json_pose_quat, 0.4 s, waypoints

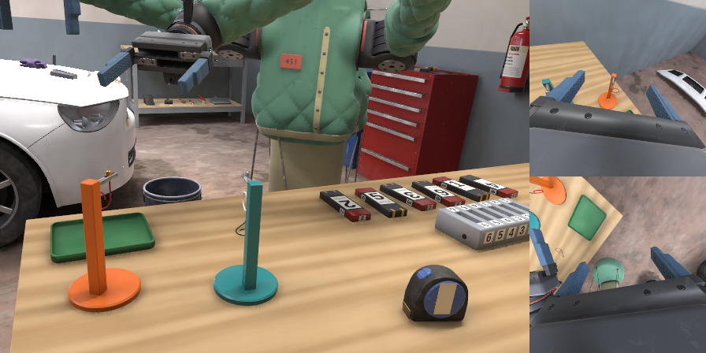R 807 -353 325, 0 0 -100, 0 -100 0, 110. L 874 -139 264, 94 -3 -34, -4 -100 0, 110. Camera 1415 145 340, -93 -18 -33, -22 97 6
{"right": {"position": [0.807, -0.353, 0.325], "rotation": [0.001, -1.000, 0.000, 0.001], "gripper": 0.110}, "left": {"position": [0.874, -0.139, 0.264], "rotation": [0.009, 0.819, -0.015, 0.573], "gripper": 0.110}}

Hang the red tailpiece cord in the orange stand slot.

{"done": true}
